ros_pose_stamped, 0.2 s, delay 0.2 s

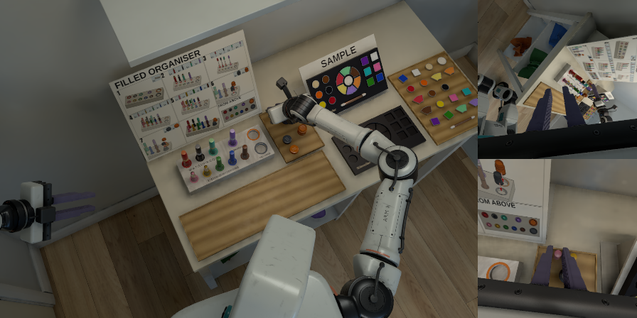R 688 -297 46, 52 8 -85, 14 -99 0, 19. L 478 291 261, 21 -62 -76, 80 -34 50, 23. Base. Camera 67 22 1284, 36 -11 -92, -31 -95 -1
right_pose: {position: {x: 0.6884, y: -0.2967, z: 0.0459}, orientation: {x: -0.959, y: -0.067, z: -0.274, w: 0.021}}
right_gripper: {position: 0.0192}
left_pose: {position: {x: 0.4782, y: 0.2909, z: 0.2610}, orientation: {x: 0.816, y: 0.461, z: -0.065, w: 0.342}}
left_gripper: {position: 0.0226}
base: {forward: 0.0000, left: 0.0000, turn_left: 0.000}

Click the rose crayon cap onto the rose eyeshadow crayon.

right_pose: {position: {x: 0.6884, y: -0.2967, z: 0.0399}, orientation: {x: -0.959, y: -0.067, z: -0.274, w: 0.021}}
right_gripper: {position: 0.0003}
base: {forward: 0.0000, left: -0.0001, turn_left: 0.000}
